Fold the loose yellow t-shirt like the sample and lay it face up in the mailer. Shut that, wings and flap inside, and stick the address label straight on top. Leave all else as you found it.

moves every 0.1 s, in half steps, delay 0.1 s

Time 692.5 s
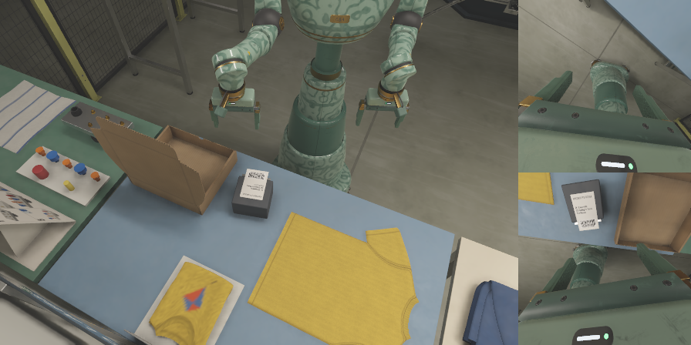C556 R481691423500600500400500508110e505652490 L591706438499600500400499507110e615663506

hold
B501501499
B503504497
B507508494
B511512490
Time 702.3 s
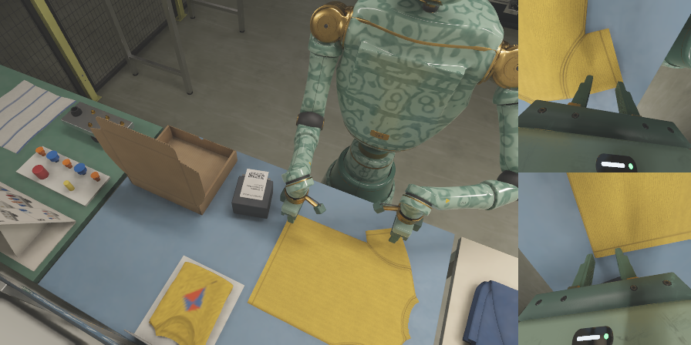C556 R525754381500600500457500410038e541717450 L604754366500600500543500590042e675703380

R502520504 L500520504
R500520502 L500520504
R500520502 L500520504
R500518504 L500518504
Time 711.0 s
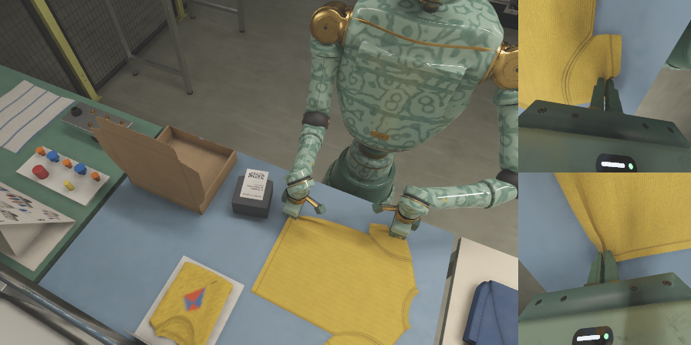C556 R527759386500600500457500410004e546719455 L606759371500600500543500590005e678705383

R518496538 L518492534
R518498536 L518496538
R518498536 L518498538
R516500538e496508536 L518498538
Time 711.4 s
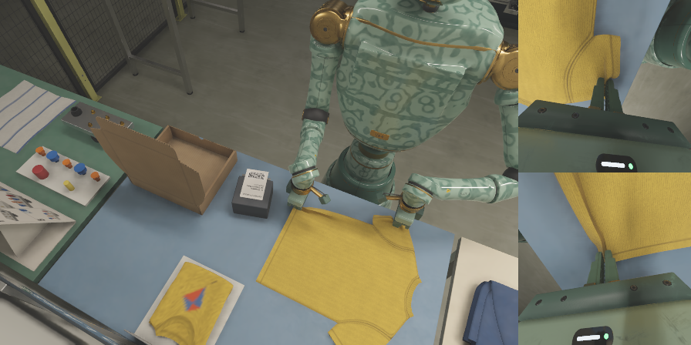C556 R530759393500600500457500410004e546721461 L609758377500600500543500590005e681704384

R518500538 L518498538
R518500538 L518498538
R518500538 L516498538
R518500536 L518498538
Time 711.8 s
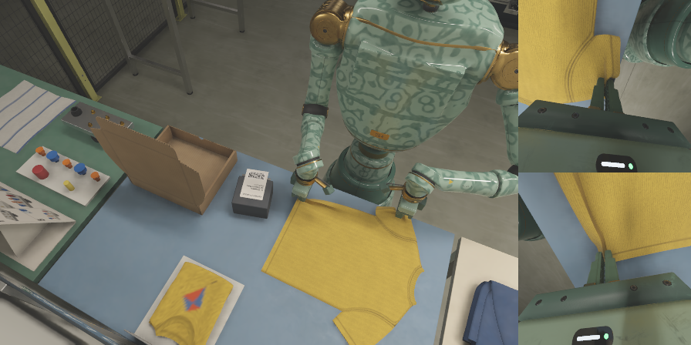C556 R535759402500600500457500410004e547723471 L614757387500600500543500590005e686705387

R516500534 L518498536
R512500528 L514500528
R510500522 L510500520
L504500512
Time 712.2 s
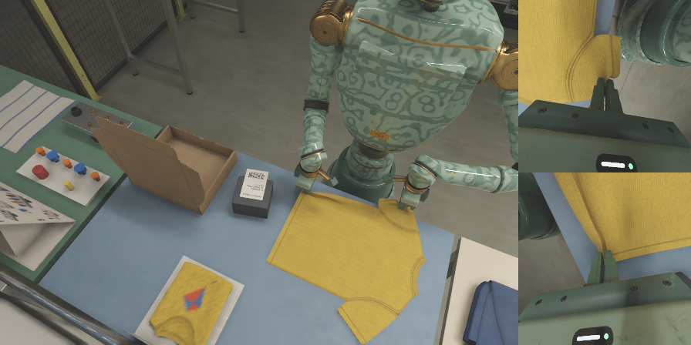C556 R537759408500600500457500410004e548724476 L617757392500600500543500590005e689705389

R502500504 L502500504
hold
hold
hold
R500498500502500498500 L500494500
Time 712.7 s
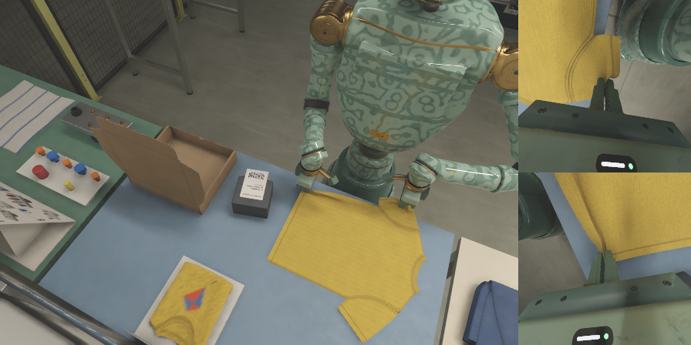C556 R538759409500600501457501410004e549724477 L617757393500600500543500590005e689705389

R498494498504500496500 L498488498502500500500
R498492498506500496500 L496480492502500498500
R498492496510500496500 L494474488502500498500
R498490494512500494500e440490476 L492470486504502498500
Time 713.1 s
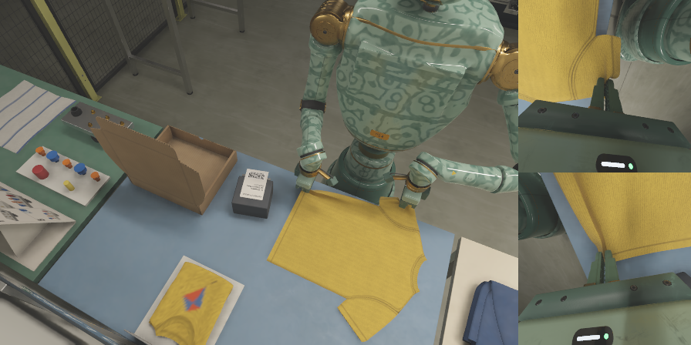C556 R538757408502600504457505410004e545724476 L616754392501600501543499590005e689704388

R496488492512500492500e428486474 L490470480504500498500
R496490492512500492500e426480472 L488470476504500498500
R496492494514500492500e428476470 L486472474506500498500
R494492494514500492500e440474468 L484472470506500496500
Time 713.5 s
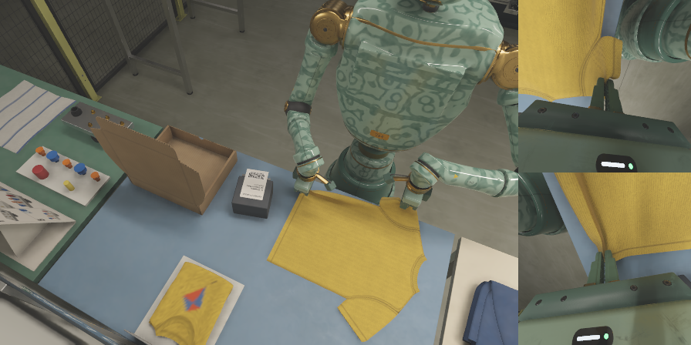C556 R537755406507599515458516411004e528719468 L614747387502600505543495590005e685700381

R494494492516500492500e452474466 L482474464508500496500
R494494490516502492500e464474466 L480474460508500496500
R494494490514502492500e470476466 L480476456508500496500
R494494490514500492500e474478468 L478480452508500496500
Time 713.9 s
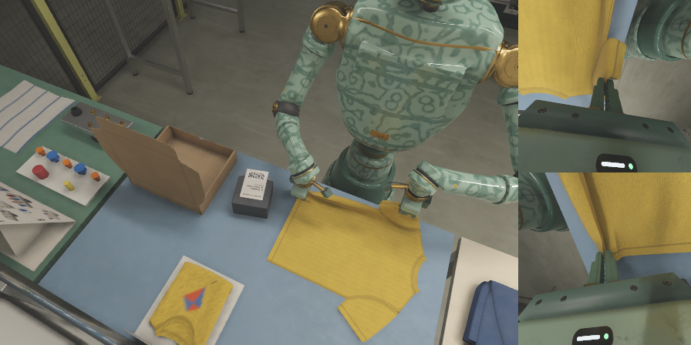C556 R536754404512596525458527413004e520715463 L610742379505599510543489590005e680697376

R494494490514500494500e480478466 L476484450508500498500
R494496488514500494500e484478466 L476490450508500498500
R496498490516500492500e488478466 L476496452508500496500
R496498490516500492500e492480466 L476506452508500496500
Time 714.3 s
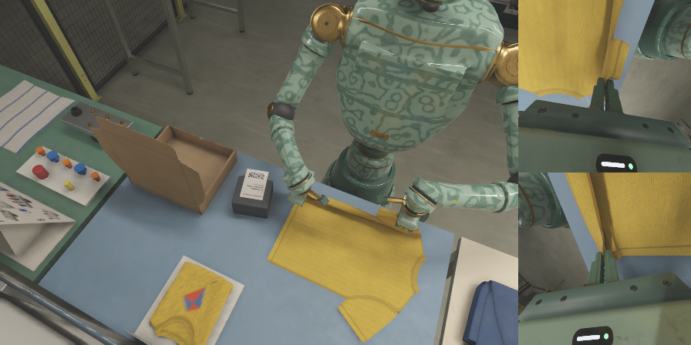C556 R535754402518591537460541418004e515709453 L604740367508598517542481589005e671693370

R494500488514500492500e494480466 L476514450508500496500
R494502488514500492500 L478522452508500496500
R494502488514500494500 L478526454508500496500
R494504490514500494500 L478528456508500496500e446508506
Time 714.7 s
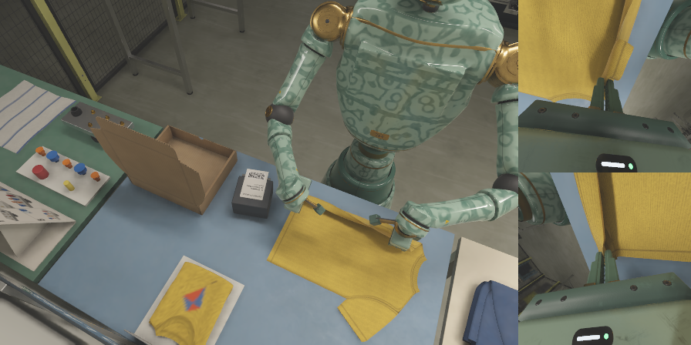C556 R533754399523586546463552423004e515705446 L599744357512596525542473587005e661693369

R494504490514500494500 L480530458506500496500
R496504490514500494500 L484534464506500496500
R496504490512500494500 L486536468506500496500
R496504492512500494500 L488536474506500496500
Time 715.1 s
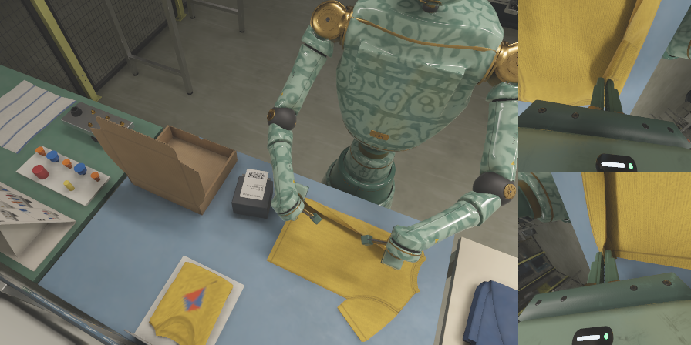C556 R532755397527580554465561428004e516702440 L596750349514594530541467585005e651693370

R496504494510500496500 L490532480504500498500
R498502496506500496500 L494526486502500498500
R500502498504500498500 L498520492502500498500
L498510496
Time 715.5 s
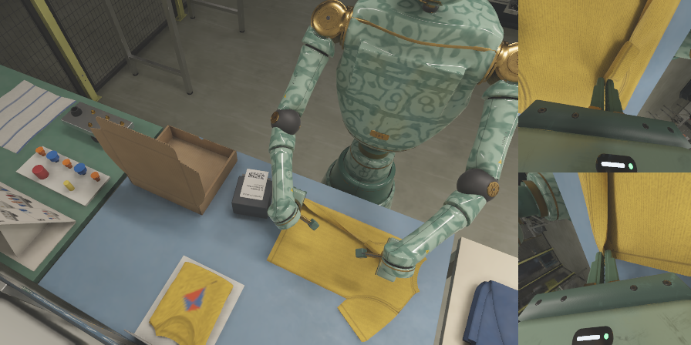C556 R532756396529575559468566432004e519698434 L594756345516593534540462583005e641692372

R500500502502500500500
hold
hold
R500500500498500500532 L502500502498500500536
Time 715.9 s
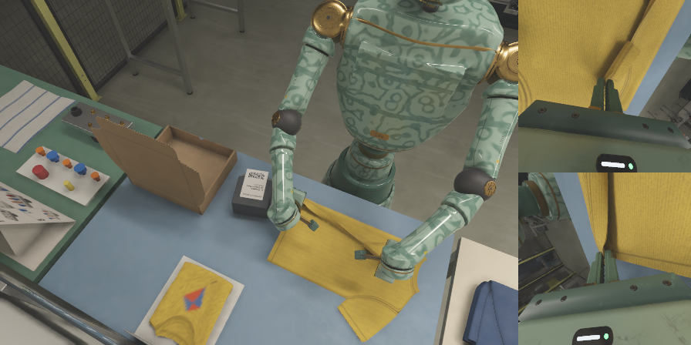C556 R532756396530574560468567433004e520698433 L593757345516593534540462583005e639691372

R498500500498498502500
R498500500496498502500 L504498502496500502500
R500500496494500504500 L502498502496500502500
R500502494490500506500 L500500498494500504500
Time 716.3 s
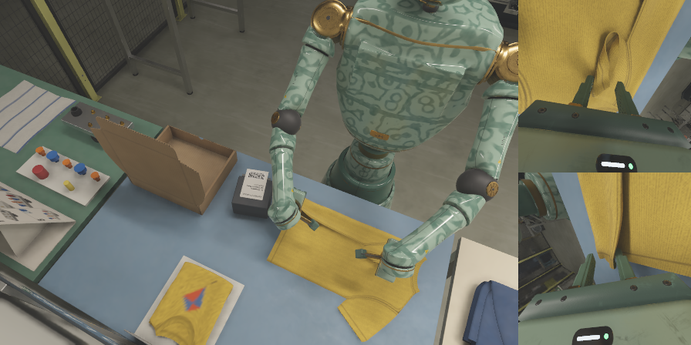C556 R531756395528576558467564431036e519699434 L594757345516593532540464584041e641693372

R496500492486500506500 L498500494490500504500
R494502490484500508500 L496500490490500504500
R494502486482500508500 L492500486490500506500
R494502482482500508500 L490500480488500506500
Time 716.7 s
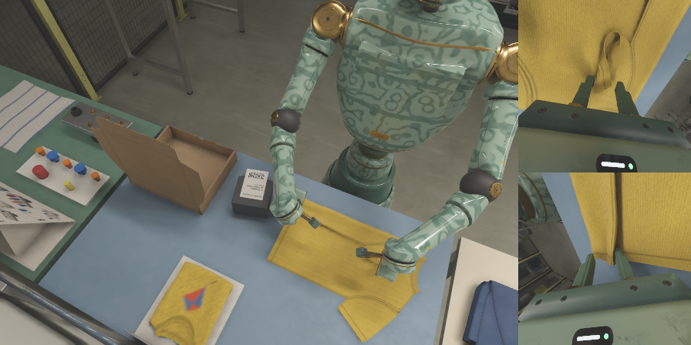C556 R530757393524583550464556425036e519701437 L593757343513596526541471586041e643693372

R490502480484500508500 L490500476488500504500
R492502484488500506500e514510506 L490500478492500504500
R494500488490500504500 L490500484494500504500
R498500494 L494500492
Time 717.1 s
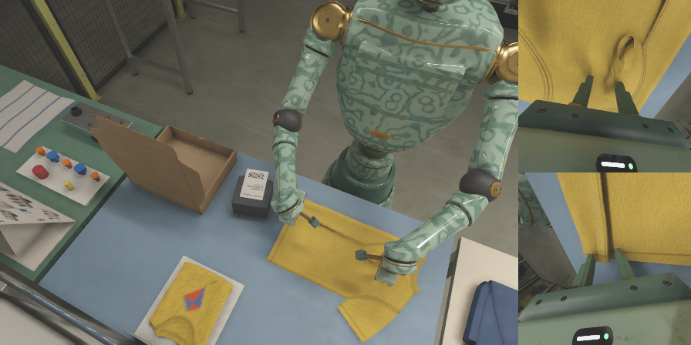C556 R528757389520589540461545419036e521704439 L591758338509598519542479588041e642692372

R500500498498500502500
hold
hold
hold
hold
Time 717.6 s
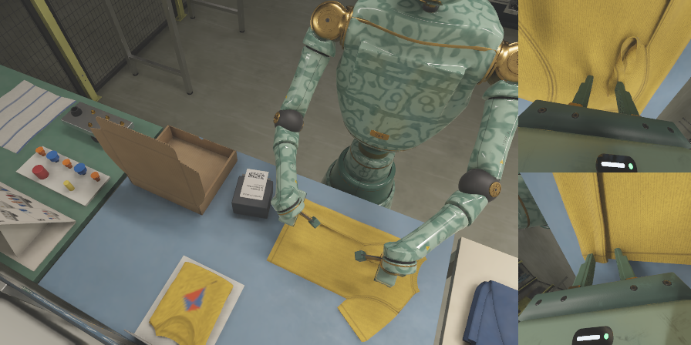C556 R528757389519590539461544419036e521704440 L590758338509598518542479588041e642692372

R500500502498500500500 L502498506498500502500
R500500500494500502500 L504498510494500502500
R500500498492500504500 L506500514490500504500
R498500496490500506500 L504498516488500506500
